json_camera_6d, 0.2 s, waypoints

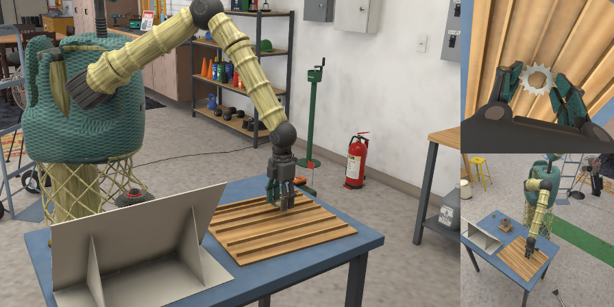R 167 158 1475, 0 94 35, 54 29 -79, 62. Base. Camera 716, 1 -94 -35
{"arm": {"position": [0.167, 0.158, 1.475], "rotation": [0.840, -0.189, 0.509, 0.543, 0.294, -0.787], "gripper": 0.062}, "base": [0.000, 0.000, 0.000]}

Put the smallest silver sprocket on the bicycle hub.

{"arm": {"position": [0.132, 0.128, 1.455], "rotation": [0.815, -0.202, 0.544, 0.580, 0.285, -0.763], "gripper": 0.053}, "base": [0.000, 0.000, 0.000]}
